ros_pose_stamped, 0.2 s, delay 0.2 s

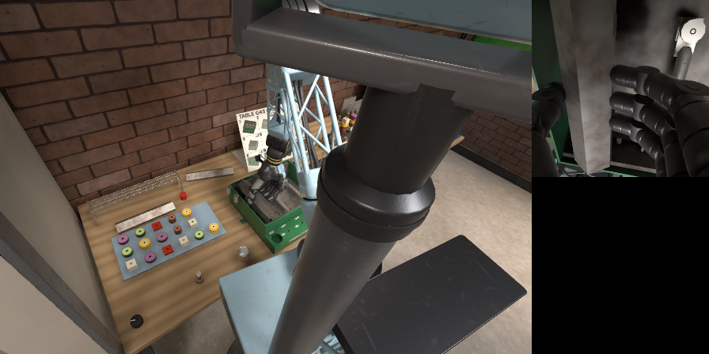R 559 -94 104, -6 15 -99, 18 -97 -16, 49, tips 0 -74 178, 30 -2 167, 0 -2 167, -30 -2 166. Base. Camera -126 310 947, 63 -37 -68, -43 -90 9
pose: {position: {x: 0.5587, y: -0.0942, z: 0.1039}, orientation: {x: -0.992, y: -0.093, z: 0.020, w: 0.079}}
gripper: {position: 0.0489}
thumb: {thumb_x: 0.0000, thumb_y: -0.0740, thumb_z: 0.1781}
index: {index_x: 0.0303, index_y: -0.0018, index_z: 0.1668}
middle: {middle_x: 0.0000, middle_y: -0.0018, middle_z: 0.1665}
ring: {ring_x: -0.0303, ring_y: -0.0018, ring_z: 0.1664}
base: {forward: 0.0000, left: 0.0000, turn_left: 0.000}

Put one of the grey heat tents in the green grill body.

pose: {position: {x: 0.5588, y: -0.0939, z: 0.1020}, orientation: {x: -0.992, y: -0.094, z: 0.017, w: 0.082}}
gripper: {position: 0.0343}
thumb: {thumb_x: 0.0000, thumb_y: -0.0513, thumb_z: 0.1810}
index: {index_x: 0.0303, index_y: -0.0092, index_z: 0.1626}
middle: {middle_x: 0.0000, middle_y: -0.0089, middle_z: 0.1625}
ring: {ring_x: -0.0303, ring_y: -0.0088, ring_z: 0.1624}
base: {forward: -0.0001, left: 0.0000, turn_left: 0.000}
